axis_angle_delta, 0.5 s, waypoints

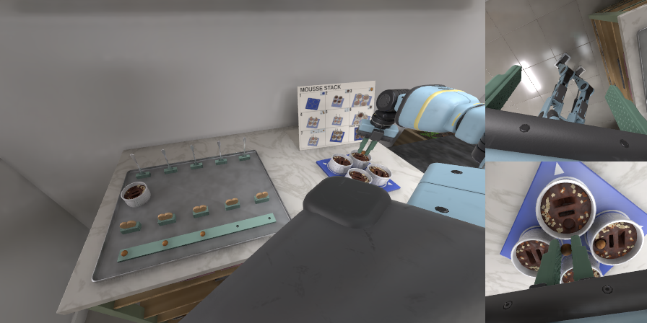R 257 -781 104, 0 0 -100, -93 -38 0, 15. L 303 332 335, -1 0 -100, 49 -87 -1, 110. Base. Head -39 42. Camera 149 -53 537, 57 -47 -67, -64 -77 0

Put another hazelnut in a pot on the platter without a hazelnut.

right position: -0.2 -1.2 -2.4; rotation: -0.81 -0.08 -0.58 0.9; gripper: 1.1
left position: 0.0 0.0 0.0
